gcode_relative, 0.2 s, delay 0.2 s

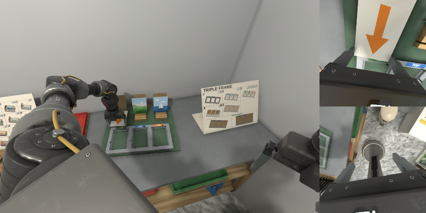R 379 -73 409, 0 0 -100, 0 -100 0, 110. L 379 677 37, 0 0 -100, 70 -71 0, 99. Head 42 41. Camera 113 57 732, 56 50 -66, 67 -74 0

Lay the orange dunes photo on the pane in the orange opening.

T2 G91 G1 X-8.3 Y-19.9 Z12.2 A0.1 B0.0 C6.3 S93.1
